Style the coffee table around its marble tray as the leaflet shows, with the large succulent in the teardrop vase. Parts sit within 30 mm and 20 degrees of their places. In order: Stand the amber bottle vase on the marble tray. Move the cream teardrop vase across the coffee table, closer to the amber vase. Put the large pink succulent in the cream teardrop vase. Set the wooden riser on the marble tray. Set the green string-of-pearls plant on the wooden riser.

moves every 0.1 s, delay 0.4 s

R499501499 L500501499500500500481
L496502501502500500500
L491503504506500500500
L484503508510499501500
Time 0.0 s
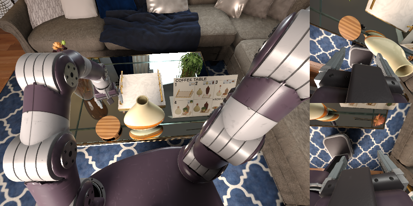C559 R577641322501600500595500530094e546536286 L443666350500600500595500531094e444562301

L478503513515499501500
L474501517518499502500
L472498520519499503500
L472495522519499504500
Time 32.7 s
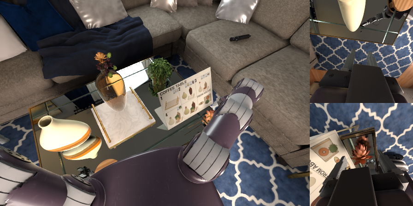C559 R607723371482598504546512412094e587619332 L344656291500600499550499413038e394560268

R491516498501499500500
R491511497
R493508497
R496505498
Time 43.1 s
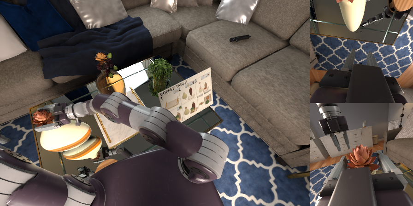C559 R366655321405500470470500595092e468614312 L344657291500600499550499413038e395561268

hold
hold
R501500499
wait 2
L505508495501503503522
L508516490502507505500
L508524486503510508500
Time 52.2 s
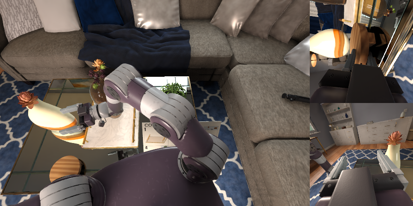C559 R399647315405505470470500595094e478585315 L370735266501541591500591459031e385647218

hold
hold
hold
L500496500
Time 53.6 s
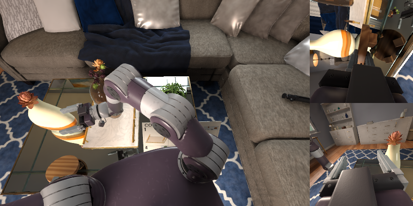C559 R399647314405505470470500595094e478585315 L370721267501541591499591459023e381631218

L541484538511508501500
L543490538512505500500
L544495537514502498500
L544502536514500497500
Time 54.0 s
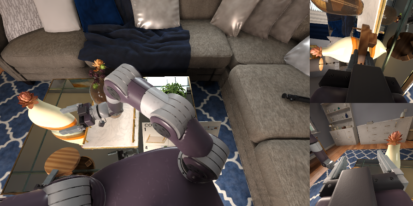C559 R399647315405505470470500595094e478585315 L376706276509535593495594466023e379620223

L543508535513498497500
L540516534510496497500
L536524532508494497500
L531534527503492498500
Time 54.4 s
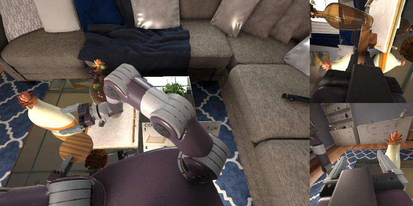C559 R399647314405505470470500595094e478585315 L391702290516522596492597479023e379624234

L525539522498491499500
L517535515496493499500
L510526508496495500500
L504515503
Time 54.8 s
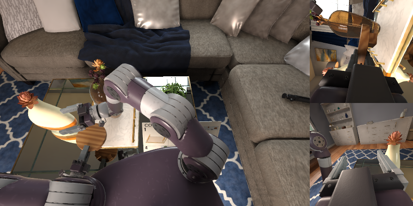C559 R399647314405505470470500595094e478585315 L408706305513506599497600495023e386641250

hold
L500501500
hold
L500500500502500500500
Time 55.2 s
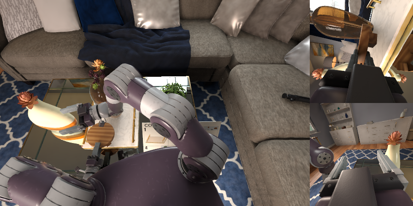C559 R399647314405505470470500595094e478585314 L416720314502508600500600492023e396653263

hold
L501504500
L503511502501499500500
L503514503501498500500
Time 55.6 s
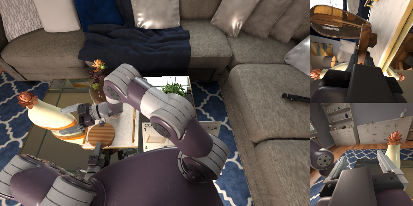C559 R399647314405505470470500595094e478585315 L417722314500510600499600490023e397654264

L502513502
L501511500
L501510500
L501508500
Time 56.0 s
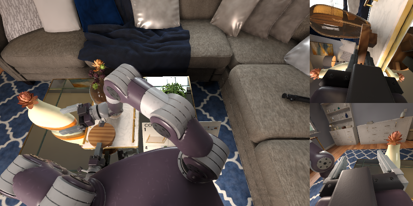C559 R399647314405505470470500595094e478585315 L417725315499509600500600491023e398656264

hold
hold
hold
L501500500498500500532
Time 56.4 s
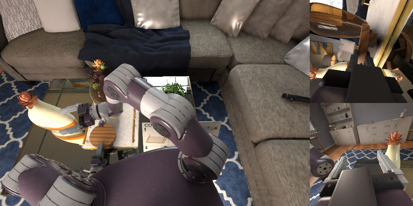C559 R399647314405505470470500595094e478585315 L417729315499509600500600491023e401660265

L500498500
hold
L500500500
hold
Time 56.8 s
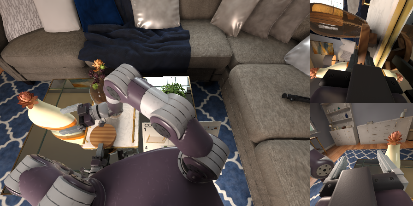C559 R399647314405505470470500595094e478585315 L417729315498507600500600493023e402662265

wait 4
L501501499
hold
L501502499
hold
hold
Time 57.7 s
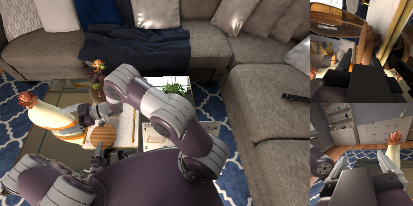C559 R399647314405505470470500595094e478585315 L417729315498509600500600491055e401660265

L501501500
R500499499 L501501499
R497491501501499500500 L501500491
R494480503502499499500 L501500483
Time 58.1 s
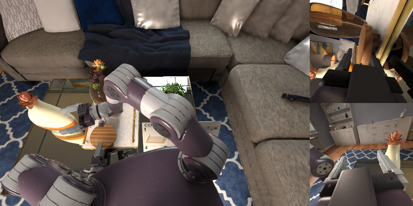C559 R399647314405505470470500595094e478585315 L417729315498509600500600491055e401660265

R490466505503498499500 L504499476498501499500
R486454507504497498500 L510499475495503498539
R486449510506496498500 L517497486490505498500
R489447513506496498500 L523496500485506497500
R494447517506496497500 L527494509482506496500
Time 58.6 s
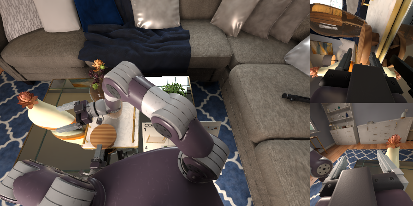C559 R397641315405506469469499595094e479582314 L418729310498509600500600491055e399660260

R498448520506497495500 L528492512481506497500
R505451523506499493500 L529488515481506497500
R512453527506500492500 L531483518482505497500
R522460532506502490500 L533477523483504498500
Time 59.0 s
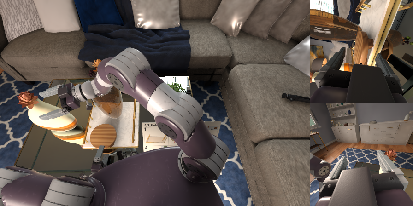C559 R391620320407512464463492593094e484569312 L425727307505526596503596474094e395654254

R529467534506504490500e515485499 L533474527483502499500e577436576
R536476536505505490500e525483500 L531471530485499499500e583431558
R541483536505506490500e525483501 L529470531486496500500
R544490536504507491500 L527469534488494499500
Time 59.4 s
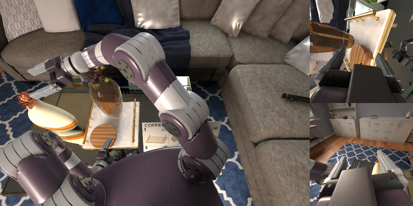C559 R394599330410525464461488591094e492559311 L437721313514550585505586449094e404636284

R546498535503507492500 L526470535490492498500
R547504534503507493500 L524470537492489498500
R548508533503507494500 L523470538493487497500
R549511531502507494500 L521474536493485496500
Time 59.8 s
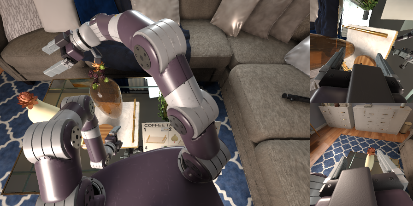C559 R406591344412538473465487593094e501552311 L448710324513566574507574433094e435611308

R549514530501508495500 L518477534494483495500
R549517529501508495500 L517480533495482495500
R548519528501508495500 L515484532496482494500
R549522527501508496500 L515488531497482494500
